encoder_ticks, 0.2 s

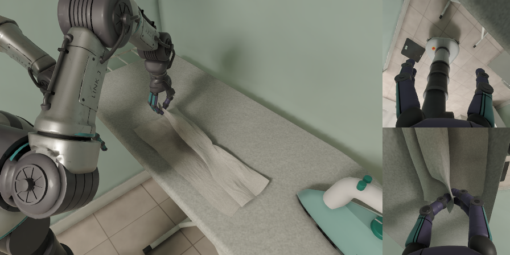R joints 135 -2 3 89 0 -46 -140, 385 -160 938, 0 0 -100, -81 58 0, 0, tips 0 2 96, 8 11 97, -8 14 97. L joints 117 3 69 114 109 63 11, 224 -29 927, 0 0 -100, 0 -100 0, 83, tips 0 50 96, 8 -49 97, -8 -49 97. Torso joints 309. Camera -152 -463 1404, 69 30 -66, 35 -94 -6
3588,2020,2081,3057,2043,1520,451,0,0,2,96,8,11,97,-8,14,97,3376,2083,2837,3344,3290,2768,2176,83,0,50,96,8,-49,97,-8,-49,97,309

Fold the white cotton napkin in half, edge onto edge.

3591,1988,2109,3123,2047,1586,468,0,0,12,89,8,1,93,-8,6,94,3376,2083,2837,3344,3290,2768,2176,83,0,50,96,8,-49,97,-8,-49,97,309
